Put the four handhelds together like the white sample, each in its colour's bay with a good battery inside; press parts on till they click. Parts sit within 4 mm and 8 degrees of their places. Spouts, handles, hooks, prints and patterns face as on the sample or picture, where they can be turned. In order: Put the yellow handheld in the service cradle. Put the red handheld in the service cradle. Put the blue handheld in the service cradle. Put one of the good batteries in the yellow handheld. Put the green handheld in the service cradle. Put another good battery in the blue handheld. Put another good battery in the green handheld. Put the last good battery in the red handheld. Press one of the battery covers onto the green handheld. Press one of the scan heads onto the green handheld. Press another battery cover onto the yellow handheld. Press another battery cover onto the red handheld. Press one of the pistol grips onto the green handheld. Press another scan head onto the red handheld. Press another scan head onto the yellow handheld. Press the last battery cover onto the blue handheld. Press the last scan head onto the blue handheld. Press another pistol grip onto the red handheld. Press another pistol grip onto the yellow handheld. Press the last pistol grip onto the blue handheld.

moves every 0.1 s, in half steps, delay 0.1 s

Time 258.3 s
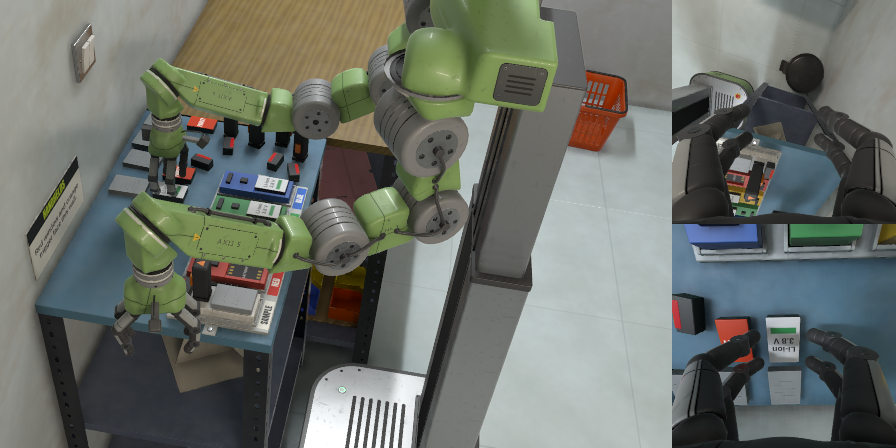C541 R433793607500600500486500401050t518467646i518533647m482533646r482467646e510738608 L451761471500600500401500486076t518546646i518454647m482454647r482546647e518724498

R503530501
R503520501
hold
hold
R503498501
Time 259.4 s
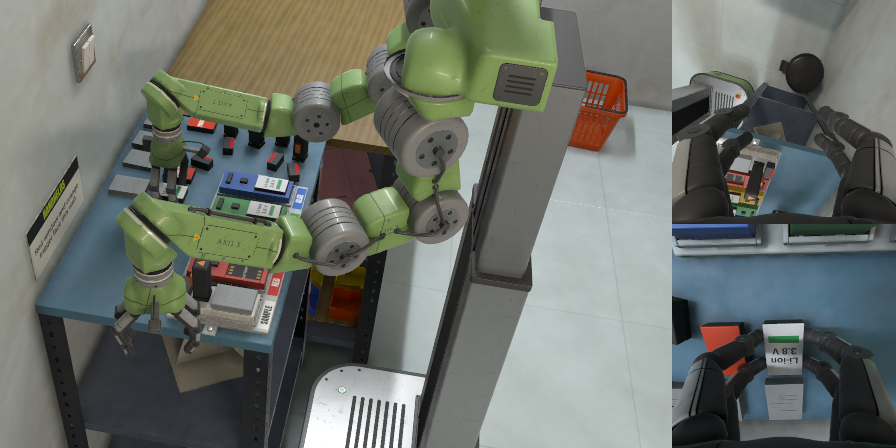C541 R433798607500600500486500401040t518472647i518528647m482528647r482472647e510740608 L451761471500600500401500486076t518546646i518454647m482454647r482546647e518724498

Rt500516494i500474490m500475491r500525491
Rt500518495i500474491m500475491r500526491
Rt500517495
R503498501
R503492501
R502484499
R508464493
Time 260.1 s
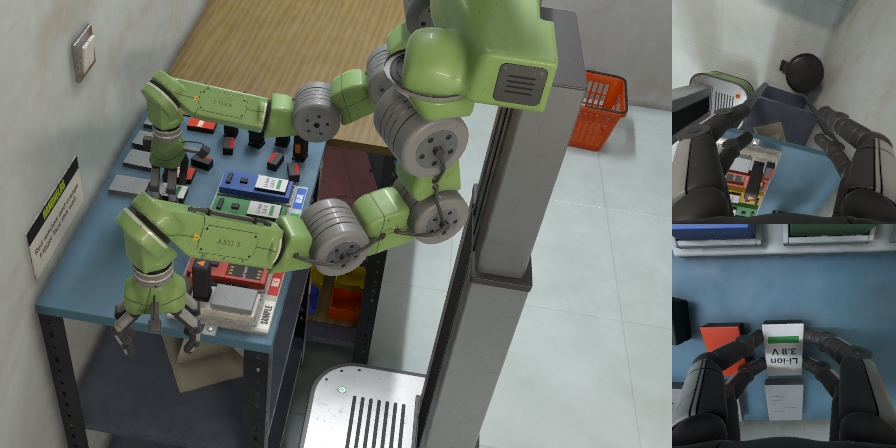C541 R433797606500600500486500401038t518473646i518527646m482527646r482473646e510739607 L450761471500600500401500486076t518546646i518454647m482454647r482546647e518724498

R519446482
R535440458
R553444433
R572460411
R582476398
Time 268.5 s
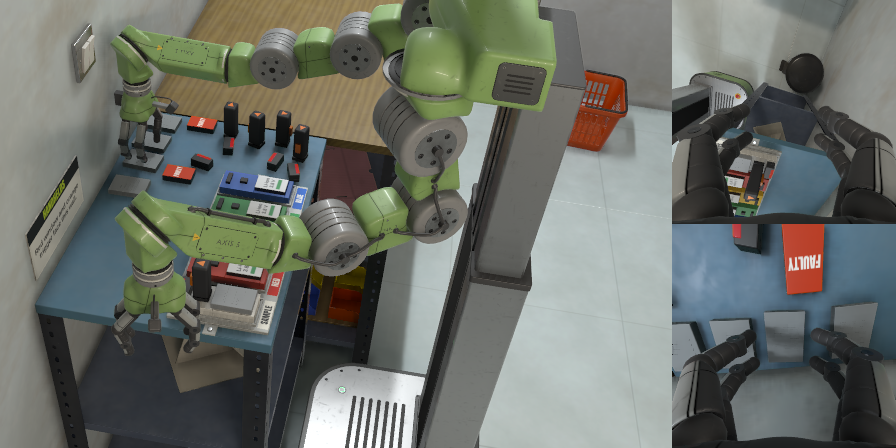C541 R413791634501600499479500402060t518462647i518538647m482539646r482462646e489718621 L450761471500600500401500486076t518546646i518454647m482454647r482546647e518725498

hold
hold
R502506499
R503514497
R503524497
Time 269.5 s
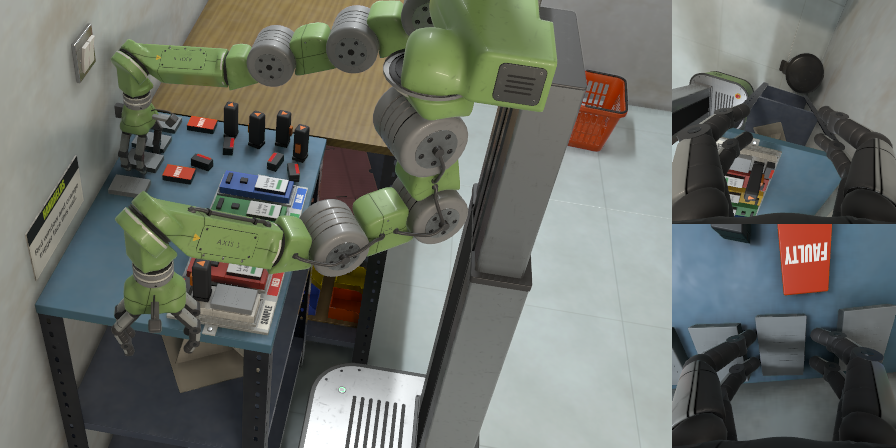C541 R413798633500600500479500402060t518462647i518538647m482539646r482462646e487717621 L450761471500600500401500486076t518546646i518454647m482454647r482546647e518725498

hold
hold
hold
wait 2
R506496500
hold
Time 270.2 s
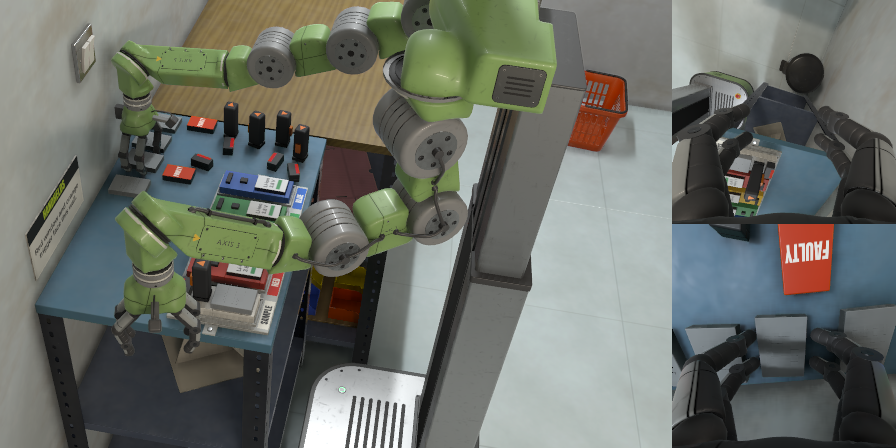C541 R413798633500600500479500402060t518462647i518538647m482539646r482462646e488718621 L450761471500600500401500486076t518546646i518454647m482454647r482546647e518725498

hold
R504498500
hold
Rt500506500i500494500m500494500r500506500
R504500500t500511500i500489500m500489500r500511500
Rt500504500i500495500m500495500r500505500
R504500500t500509497i500485496m500486497r500514497
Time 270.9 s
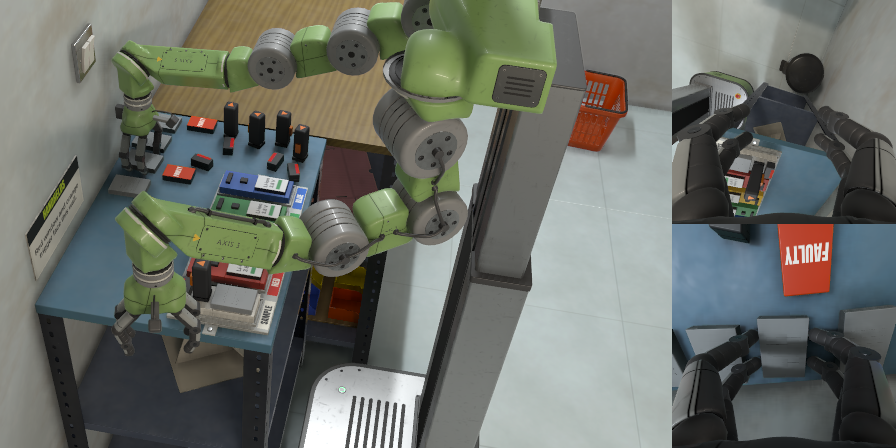C541 R413799633500600500479500402050t518467647i518534647m482534647r482467647e488718621 L450761471500600500401500486076t518546646i518454647m482454647r482546647e518725498

Rt500517495i500474492m500475493r500525493
Rt500521494i500469490m500470491r500530491
Rr500530491
R504498499i500471491m500472491
R504494499
R506490498
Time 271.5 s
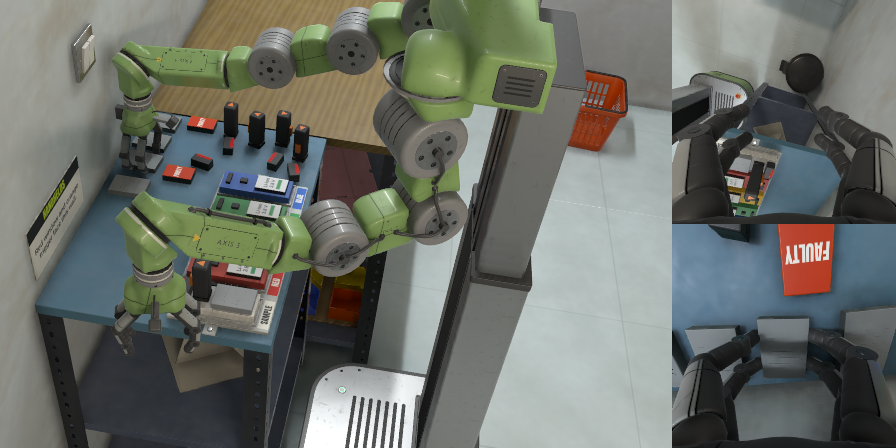C541 R413799633500600500479500402048t518468646i518532646m482532646r482468646e488718621 L450761471500600500401500486076t518546646i518454647m482454647r482546647e518725498

R513478495
R529462486
R555454471500498500500
R583458454
R605468438500498500500
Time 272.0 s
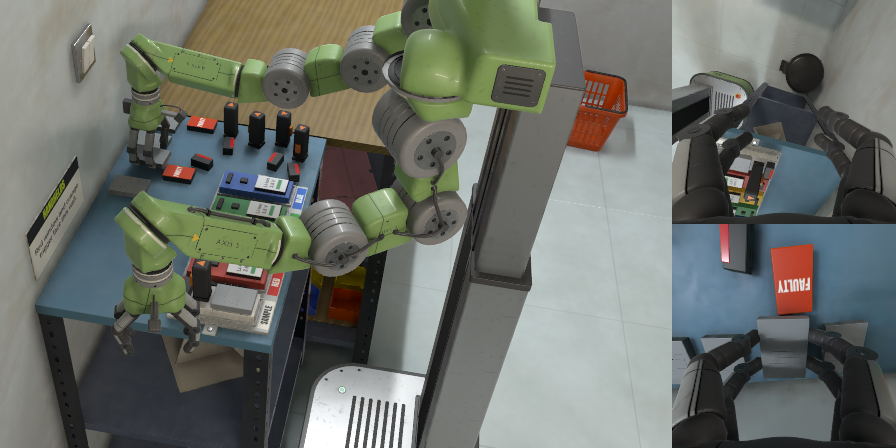C541 R423790627499600500480500402048t518468646i518532646m482532646r482468646e500732617 L450761471500600500401500486076t518546646i518454647m482454647r482546647e518725498

R616474430499496498500
R622480427
R622484427499496498500
R622486427
R623486427500496496500
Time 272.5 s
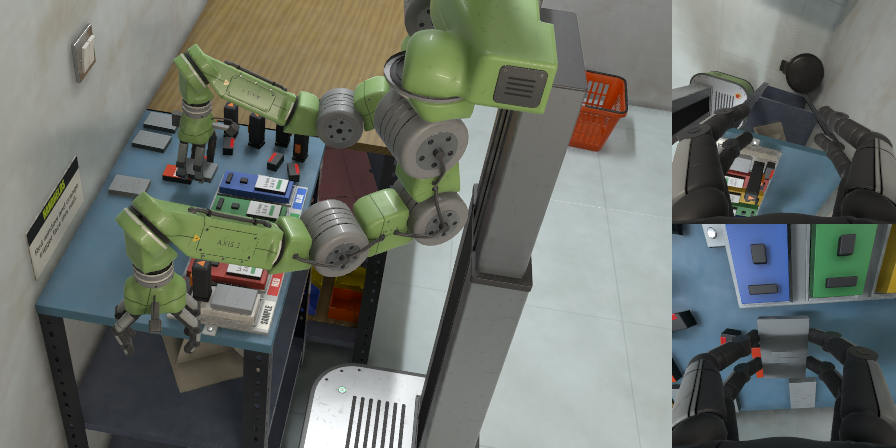C541 R454785609498600500482500402048t518468646i518532646m482532646r482468646e529745608 L450761471500600500401500486076t518546646i518454647m482454647r482546647e518725498

R622488429500496496500
R621492430
R610498436499498496500
R587506448
R561512465499498498500
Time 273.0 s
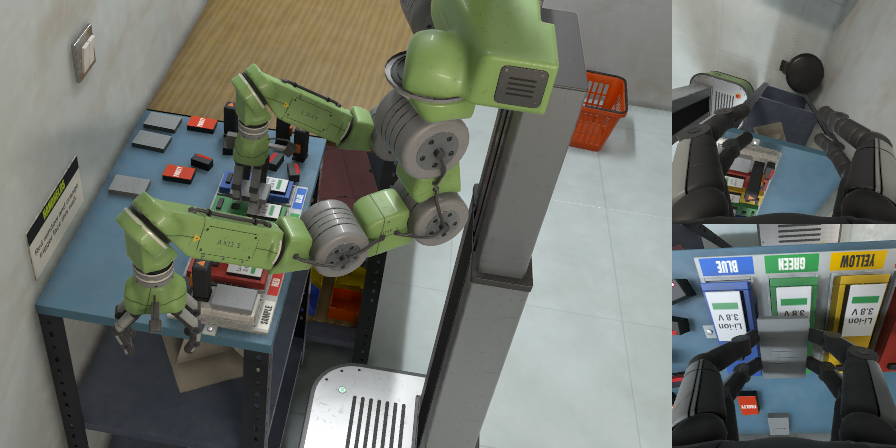C541 R482783592499600500485500401048t518468646i518532646m482532646r482468646e553748607 L451761471500600500401500486076t518546646i518454647m482454647r482546647e518725498

R534514482499498498500
R513512495
hold
hold
hold
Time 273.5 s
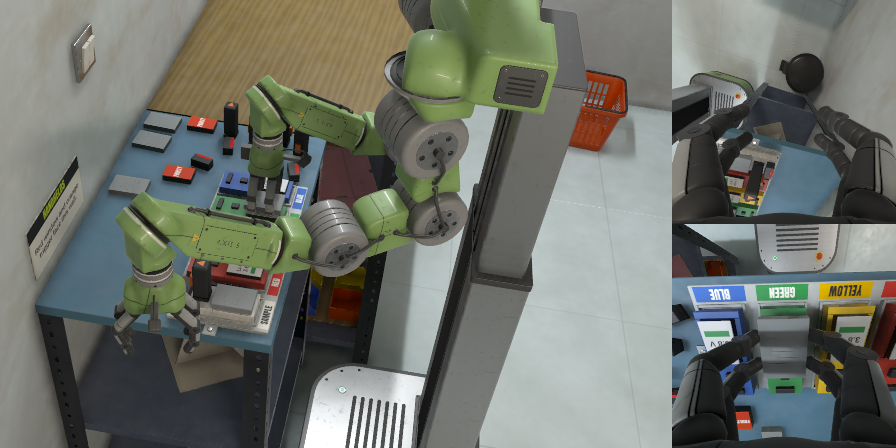C541 R486785589500600500486500401048t518468646i518532646m482532646r482468646e556749607 L450761471500600500401500486076t518546646i518454647m482454647r482546647e518725498

hold
hold
hold
R501500502
hold
hold
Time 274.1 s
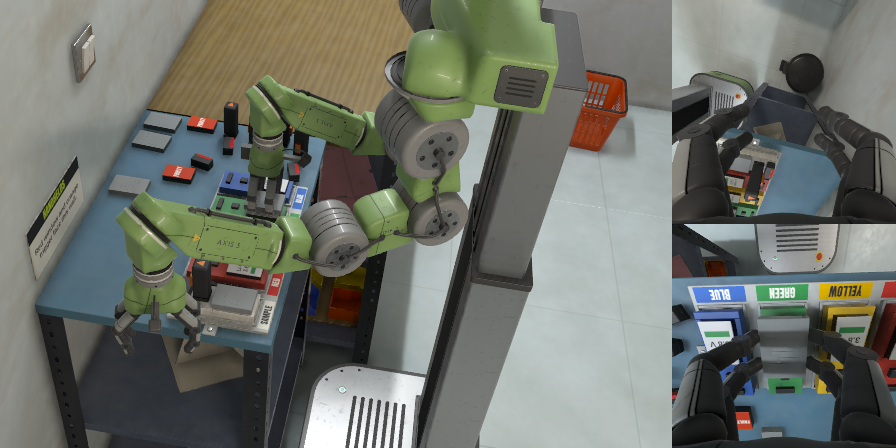C541 R486785589500600500486500401048t518468646i518532646m482532646r482468646e556749607 L450761471500600500401500486076t518546646i518454647m482454647r482546647e518725498

hold
R503506501
R503514501
R501516502
R501514502e504502500
R503512501e505498502
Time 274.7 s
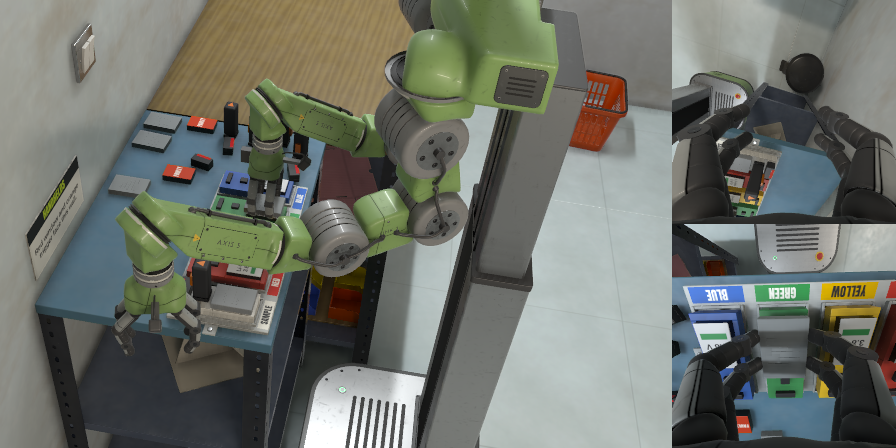C541 R486788589500600500486500401048t518468646i518532646m482532646r482468646e557751607 L451761471500600500401500486076t518546646i518454647m482454647r482546647e518725498

R503510501e505500502
R504512500e504502500
R503516501e505502502
R503518501
R505522502
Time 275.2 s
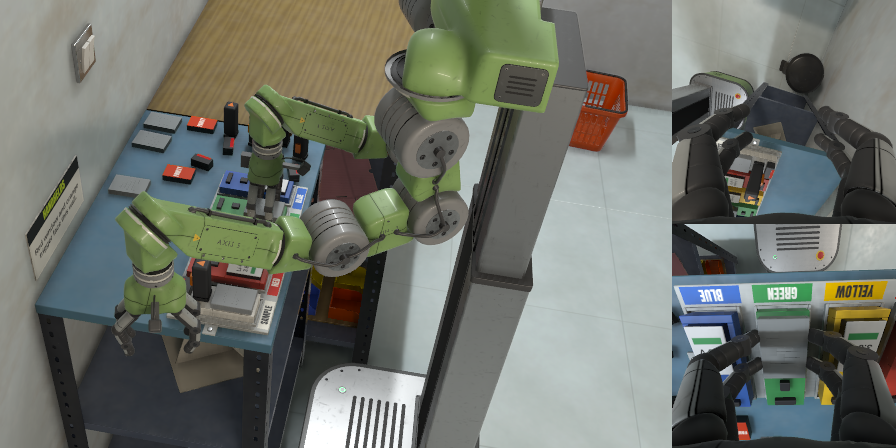C541 R486791589500600500485500401048t518468646i518532646m482532646r482468646e558751607 L451761471500600500401500486076t518546646i518454647m482454647r482546647e518725498

R507528501
R507532501499498498500
R507532501
R506530504
R505518502
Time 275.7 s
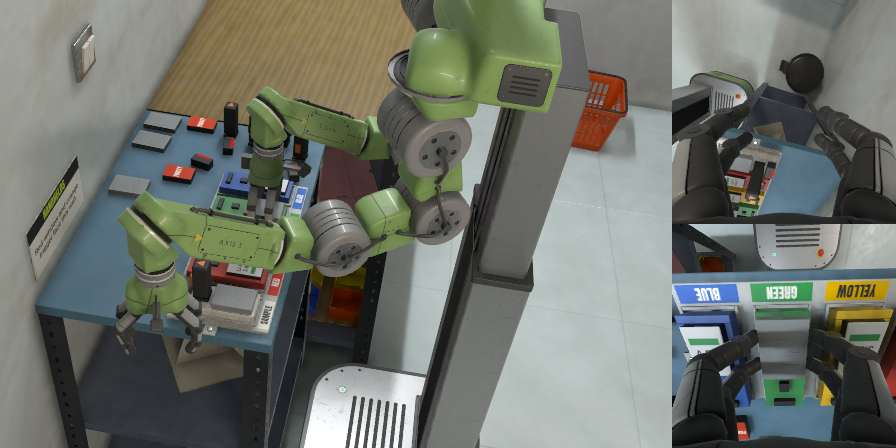C541 R486792589498600500486500401047t518468646i518531645m482531645r482467646e558751607 L451761471500600500401500486076t518546646i518454647m482454647r482546647e518725498

R503508503
R503506501
hold
hold
R503498501
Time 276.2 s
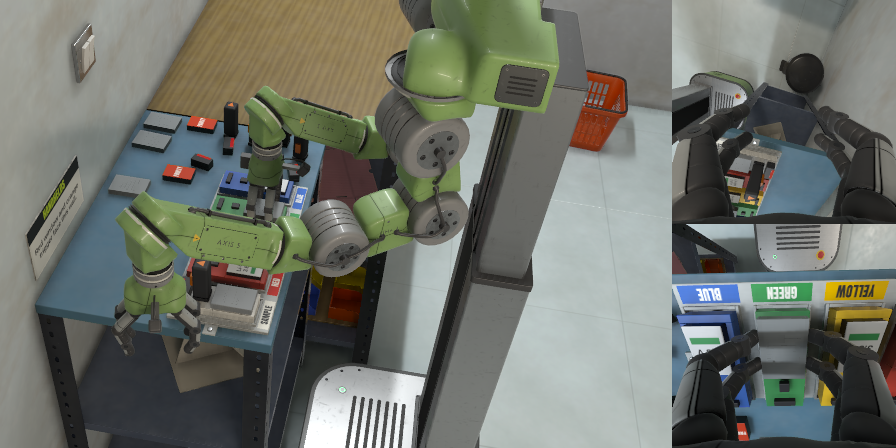C541 R486791589500600500486500401048t519468646i518532646m482531645r482467646e557751607 L451761471500600500401500486076t518546646i518454647m482454647r482546647e518725498

R503492501
R503492501
hold
hold
hold
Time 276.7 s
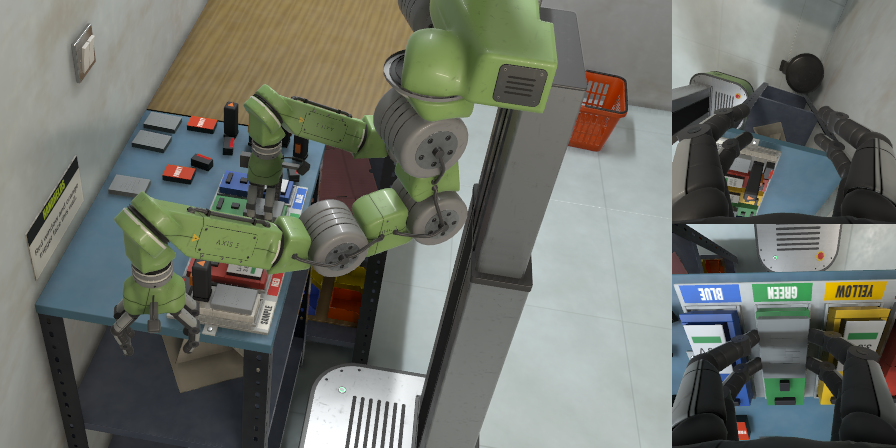C541 R486790589500600500486500401048t518468646i518532646m482531646r482467646e557750607 L450761471500600500401500486076t518546646i518454647m482454647r482546647e518725498

R503498501
hold
hold
R503502501t500515496i500478494m500478494r500523494
R503506501t500505499i500492499m500492499r500508499
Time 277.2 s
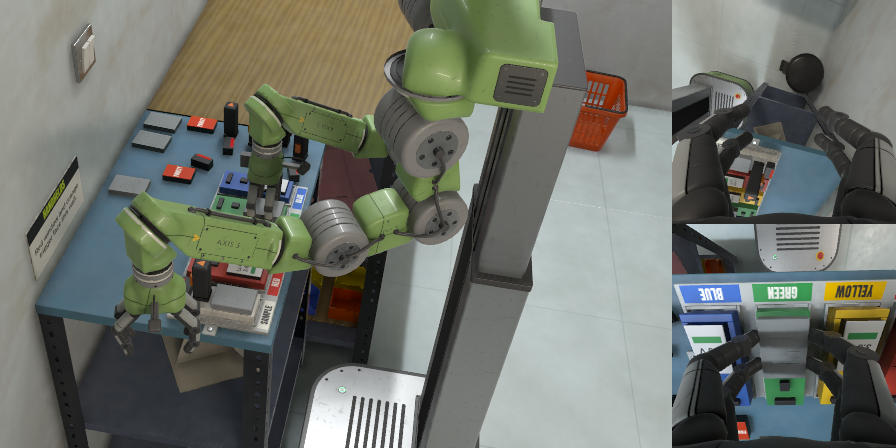C541 R486791589500600500486500401048t518468646i518532646m482531646r482467646e558750607 L450761471500600500401500486076t518546646i518454647m482454647r482546647e518725498

Rt500499500i500501500m500501500r500499500
Rt500499500i500501500m500501500r500499500
Rt500499500i500502500m500501500r500499500
Rt500498500i500502500m500502500r500498500
R503496501t500496500i500505500m500505500r500496500
R501488502t500496500m500505500r500496500
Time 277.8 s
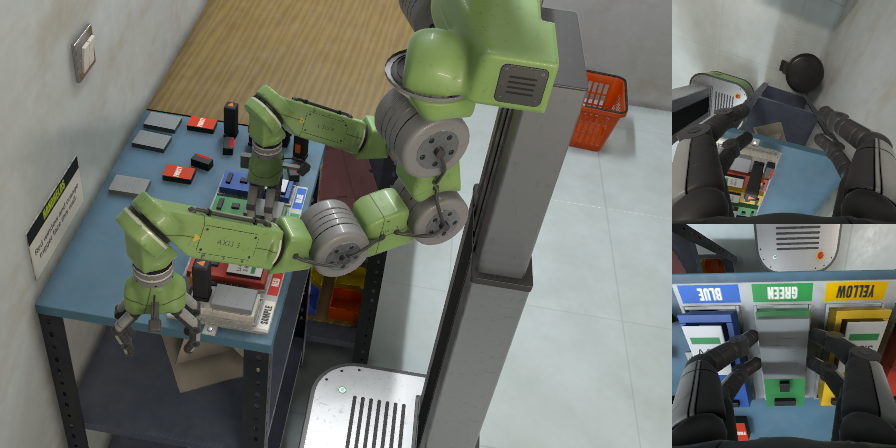C541 R486791589500600500486500401054t518465646i518535646m482535646r482464646e558751607 L450761471500600500401500486076t518546646i518454647m482454647r482546647e518725498

R494474511500502500500
R483464522500504500500
R464466545500508500500
R445476567500512500500
R429488587500514500500
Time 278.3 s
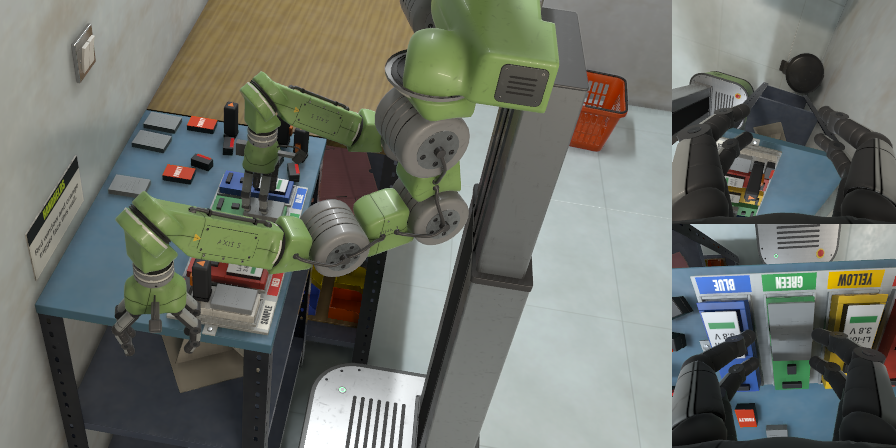C541 R480784596500600500482500402061t518461646i518539646m482539646r482461646e551746607 L451761471500600500401500486076t518546646i518454647m482454647r482546647e518725498

R422498596500516500500
R417502600501516502500
R417504600501516502500
R420506597503516501500
R427510592503514501500
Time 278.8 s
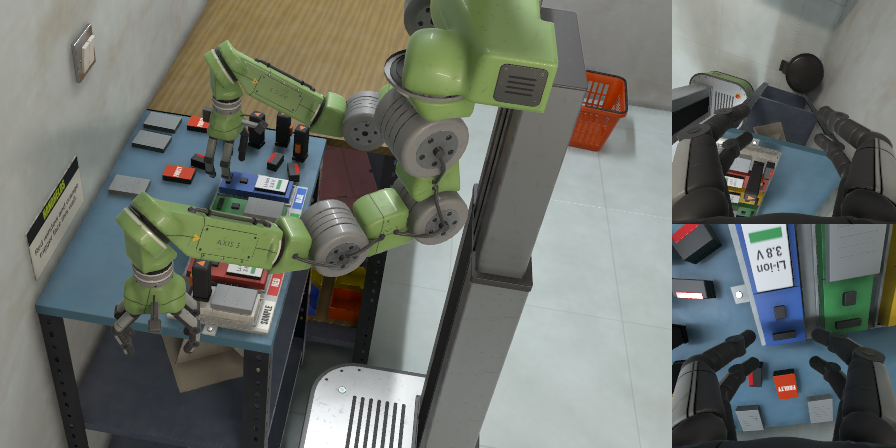C541 R459785621501600499469499405061t518461646i518539646m482539646r482461646e530744613 L450761471500600500401500486076t518546646i518454647m482454647r482546647e518725498

R441516573501512504500
R456520552501510504500
R477518529
R494512511
R501506502
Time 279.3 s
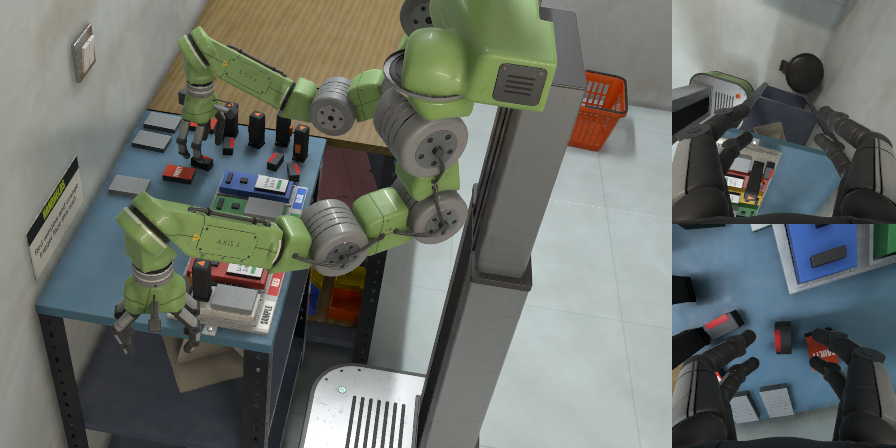C541 R447789635501600500461500408061t518461646i518539646m482539646r482461646e520743618 L450761471500600500401500486076t518546646i518454647m482454647r482546647e518725498

hold
hold
hold
R502500499
hold
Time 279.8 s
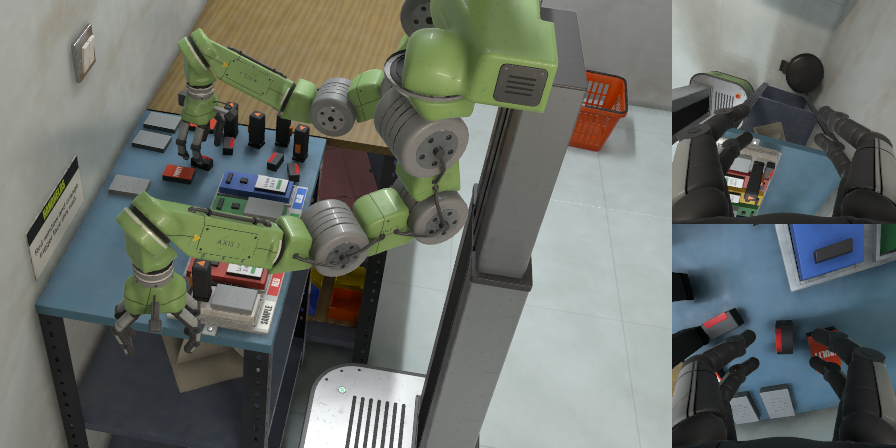C541 R447790635500600500461500408061t518461646i518539646m482539646r482461646e521743618 L450761471500600500401500486076t518546646i518454647m482454647r482546647e518725498

hold
R502498499
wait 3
R502502499t500505500i500494500m500495500r500506500
R502506499t500511500i500489500m500489500r500511500
R502508499t500512500i500488500m500488500r500512500
R503508501t500511500i500489500m500489500r500511500
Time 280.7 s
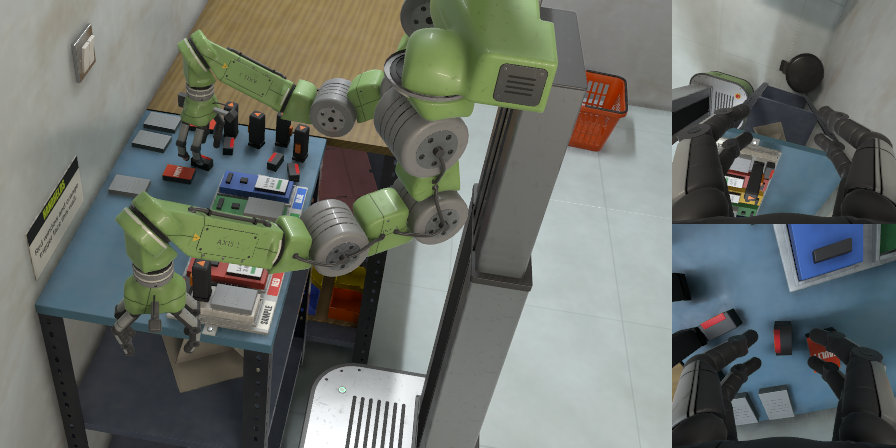C541 R447791635500600500461500408047t518469646i518532646m482532646r482468646e521743618 L450761471500600500401500486076t518546646i518454647m482454647r482546647e518725498

R504510500t500504499i500493499m500493499r500507499
R503510501t500501500i500499500m500500501r500501500
R502508499t500501500i500499500m500499500r500501500
R502508499t500509498i500488497m500488497r500512497
R502514499t500501500i500499500m500498500r500501500
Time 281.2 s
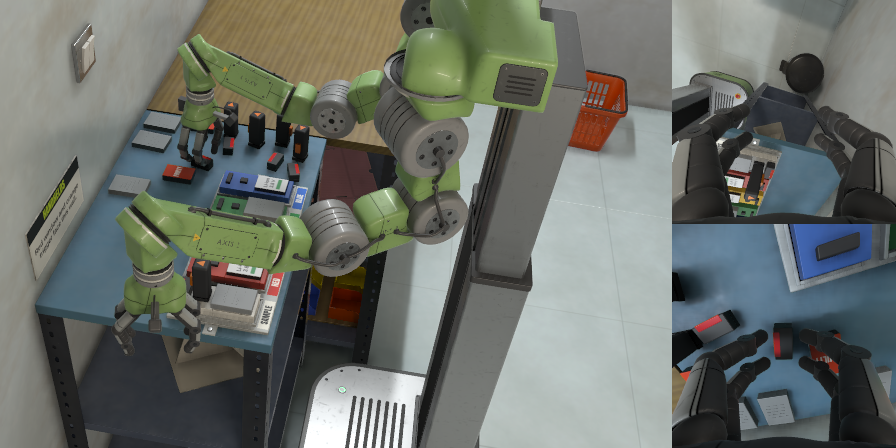C541 R447793635500600500461500408032t518476646i518524646m482525646r482476646e521744617 L450761471500600500401500486076t518546646i518454647m482454647r482546647e518725498

R503520501t500503500i500494499m500494499r500506499
R503518501t500497502i500505502m500504502r500495502
R503514501t500498501
hold
R502502499
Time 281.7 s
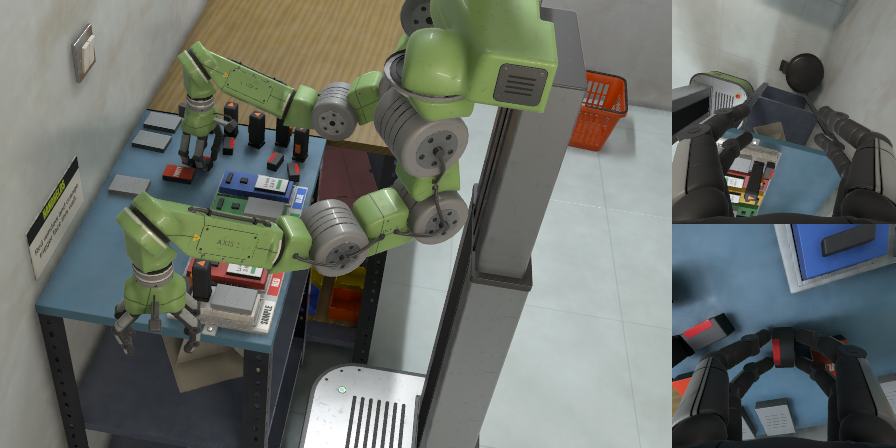C541 R447798635500600500461500408028t518477647i518522646m482522646r482478646e521745617 L450761471500600500401500486076t518546646i518454647m482454647r482546647e518725498

Rm500501500
hold
Rt500503500i500497500m500497500r500503500
R503500501t500508500i500492500m500491500r500509500
R503502501t500502499i500497499m500497499r500503499
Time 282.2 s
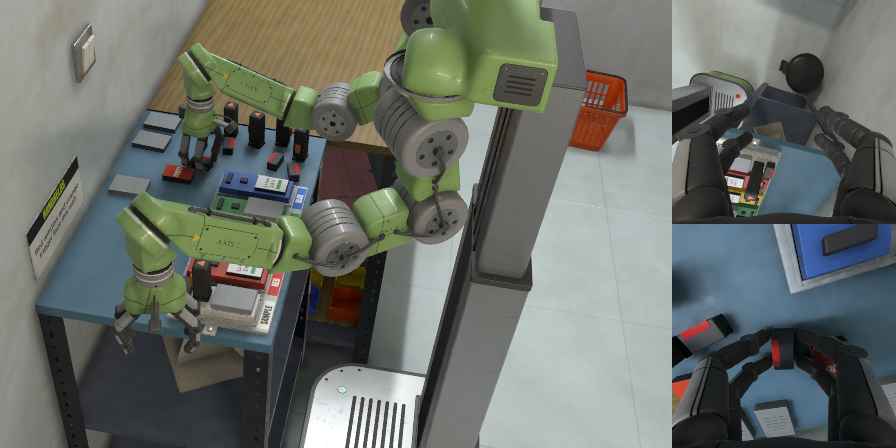C541 R447798635500600500461500408024t518480647i518520647m482520647r482480647e522745617 L451761471500600500401500486076t518546646i518454647m482454647r482546647e518725498

Rt500509497i500486495m500487495r500514495
Rt500516493i500476489m500476489r500524489
Rt500522490i500470485m500469484r500531484
Rm500470485r500530485
hold
R503496501t500520491
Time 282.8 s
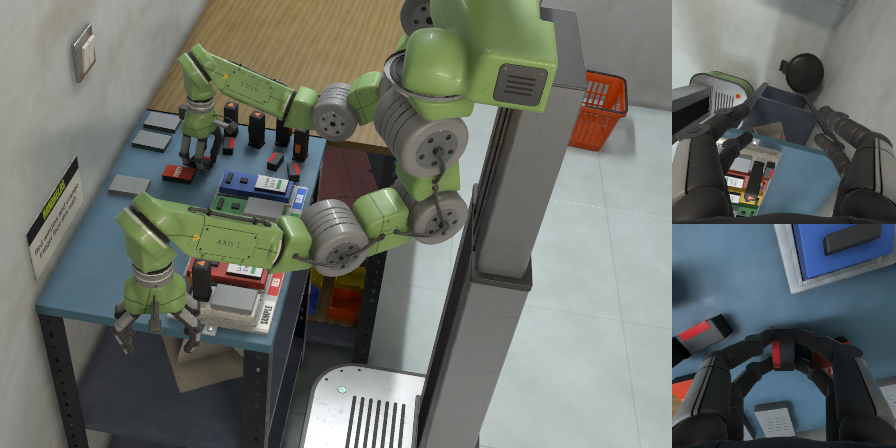C541 R447798635500600500461500408017t518483645i518517645m482516645r482483645e522746617 L450761471500600500401500486076t518546646i518454647m482454647r482546647e518725498

R503492501
R502486499500498500500
R504470490500488500500
R510456477500472500500
R519454456500444500500
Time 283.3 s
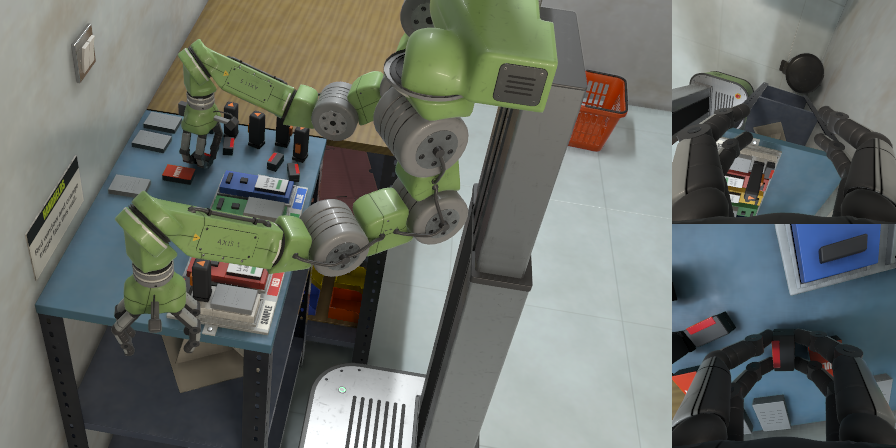C541 R448793632500600500470500405017t518483645i518517645m482516645r482483645e522744616 L450761471500600500401500486076t518546646i518454647m482454647r482546647e518725498

R526460436500418500500
R531468421500402500500
R533474416499394498500
R532480414499392498500
R531484416499392498500
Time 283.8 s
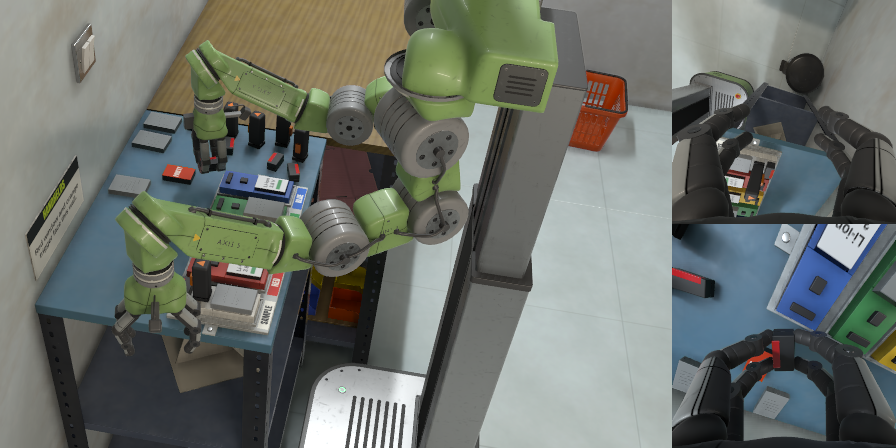C541 R455785613500600500552500415017t518483645i518517645m482516645r482483645e530742609 L451761471500600500401500486076t518546646i518454647m482454647r482546647e518725498

R531486416500394500500
R531488421500398500500
R528498435499416498500
R520508453497438499500
R511514474497466499500
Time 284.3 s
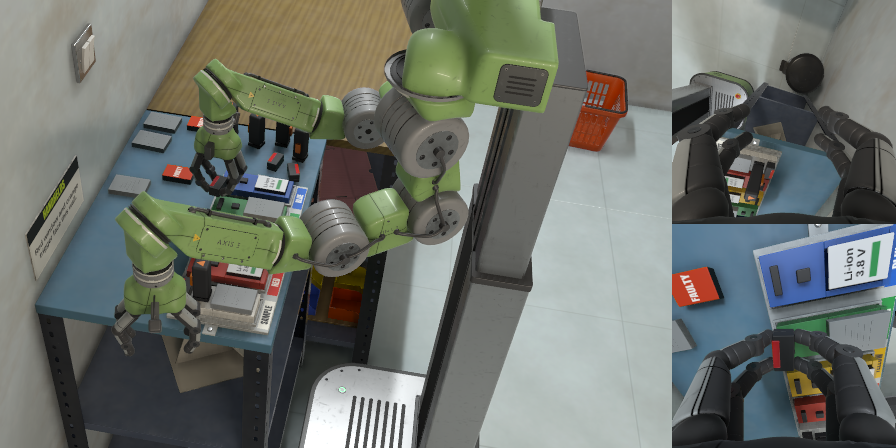C541 R462783594500600501598500479017t518483645i518517645m482516645r482483645e536740605 L451761471500600500401500486076t518546646i518454647m482454647r482546647e518725498

R504510490498486501500
R504506499
hold
R503500501500500500500
hold
Rt500523489i500468483m500468483r500533483
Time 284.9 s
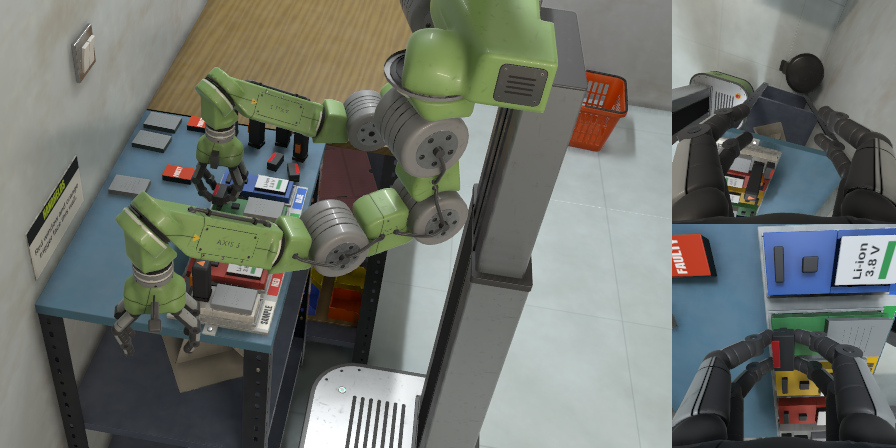C541 R462785593500600500599500485017t518483645i518517645m482516645r482483645e536740604 L451761471500600500401500486076t518546646i518454647m482454647r482546647e518725498

R501504504500498500500t500525488i500466481m500465481r500535481
R501510504t500525487i500465480m500465480r500536480
R503514501
R503514501m500464480
R503512501
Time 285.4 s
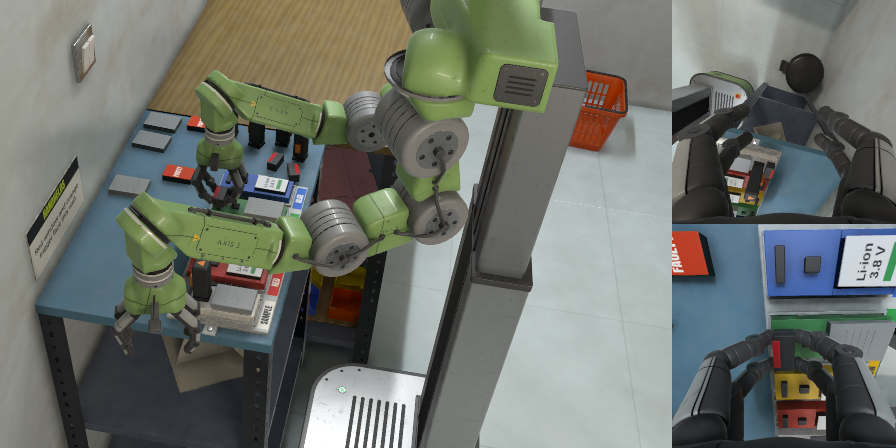C541 R462788593500600500599500486017t518484645i518517645m482517645r482483645e537742604 L450761471500600500401500486076t518546646i518454647m482454647r482546647e518725498

R503510501
R503512501
R503518501
R505526502
R507534501
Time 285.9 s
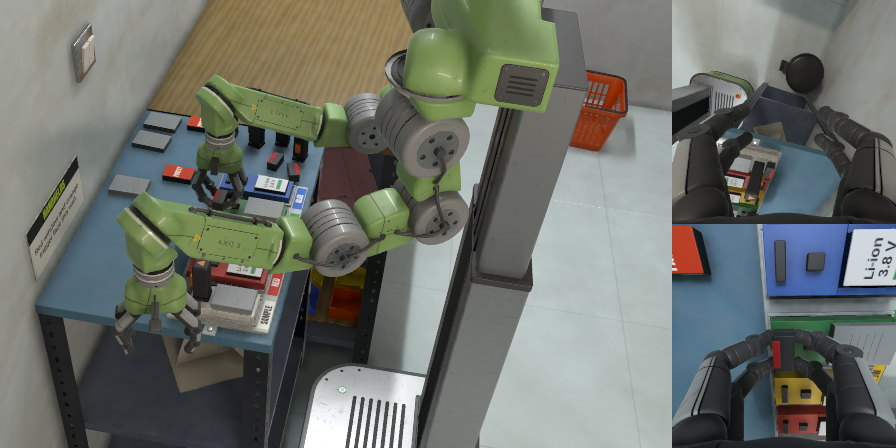C541 R462790593499600500599501486017t519484645i518517645m482517645r482484645e537743604 L451761471500600500401500486076t518546646i518454647m482454647r482546647e518725498

R507540501
R508544503
R510540503
R508538503
R505524502
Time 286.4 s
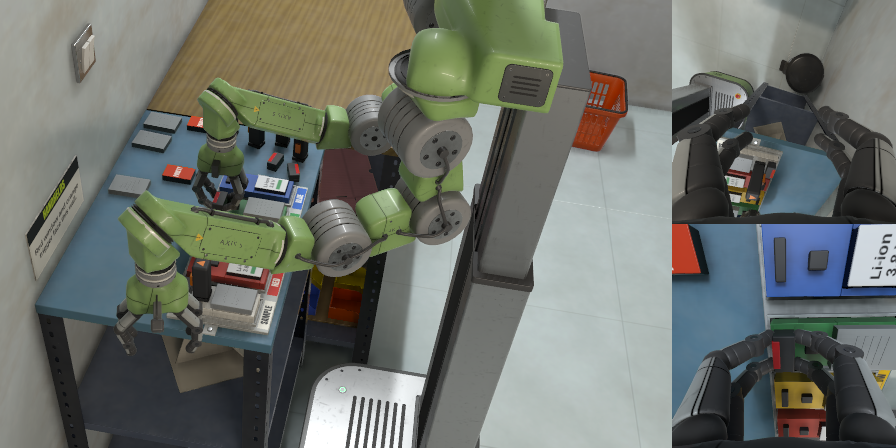C541 R462791593498600500599502486016t519484645i518517644m482516645r482484645e537743605 L451761471499600500401499486076t518546646i518454647m482454647r482546647e518725498

R503510501
R503508501
hold
hold
hold
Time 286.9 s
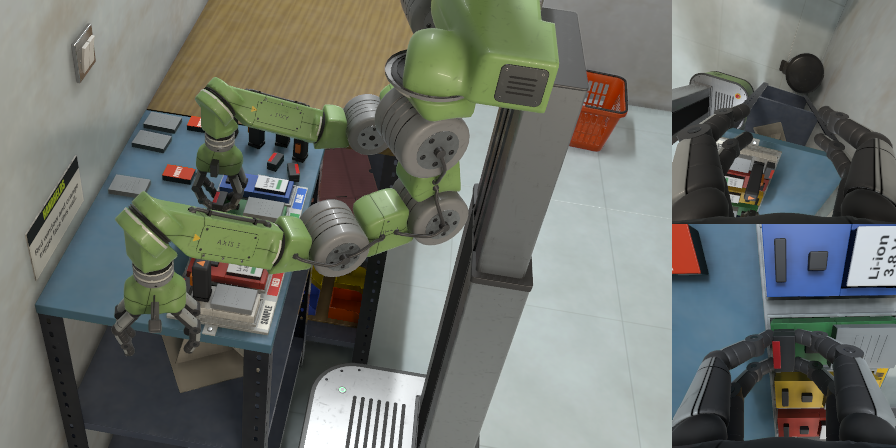C541 R462791593500600500599500486017t519484645i518517645m482517645r482484645e537743604 L451761471500600500401500486076t518546646i518454647m482454647r482546647e518725498

R504500500
R504492500
R503490501
R503492501
hold
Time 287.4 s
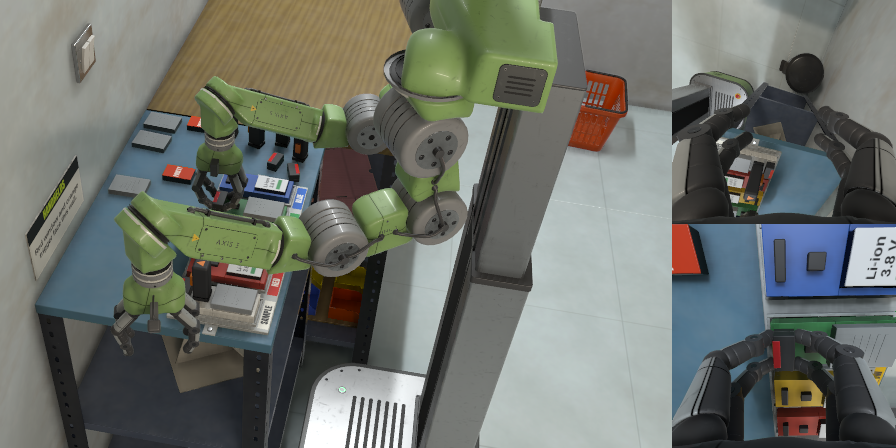C541 R462790593500600500599500486017t519484645i518517645m482517645r482484645e537743604 L450761471500600500401500486076t518546646i518454647m482454647r482546647e518725498

hold
hold
hold
R503504501t500518492i500471486m500471486r500528486
R503506501t500506498i500490497m500489497r500510497
